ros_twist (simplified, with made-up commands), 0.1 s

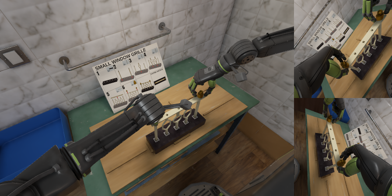R 427 -120 238, -1 1 -100, 64 77 1, 29, tips 15 25 124, 24 69 125, 7 69 125, -10 40 66, -22 39 59. L 426 117 238, -2 0 -100, -91 41 2, 29, tips 15 -25 124, 24 -69 126, 6 -69 126, -10 -40 66, -22 -39 59. Base. Camera 132 265 731, 61 -27 -74, -49 -87 -10

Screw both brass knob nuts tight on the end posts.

right_twist: {linear: {x: 0.000, y: -0.007, z: 0.002}, angular: {x: -0.06, y: -0.04, z: 1.44}}
right_gripper: {position: 0.029}
right_thumb: {thumb_x: 0.000, thumb_y: 0.000, thumb_z: 0.000}
right_index: {index_x: 0.000, index_y: 0.000, index_z: 0.000}
right_middle: {middle_x: 0.000, middle_y: 0.000, middle_z: 0.000}
right_ring: {ring_x: 0.000, ring_y: 0.000, ring_z: 0.000}
right_little: {little_x: 0.000, little_y: 0.000, little_z: 0.000}
left_twist: {linear: {x: 0.002, y: 0.002, z: 0.003}, angular: {x: 0.05, y: -0.02, z: 1.39}}
left_gripper: {position: 0.029}
left_thumb: {thumb_x: 0.000, thumb_y: 0.000, thumb_z: 0.000}
left_index: {index_x: 0.000, index_y: 0.000, index_z: 0.000}
left_middle: {middle_x: 0.000, middle_y: 0.000, middle_z: 0.000}
left_ring: {ring_x: 0.000, ring_y: 0.000, ring_z: 0.000}
left_little: {little_x: 0.000, little_y: 0.000, little_z: 0.000}
cmd_vel: {linear: {x: 0.000, y: 0.000}, angular: {z: 0.00}}
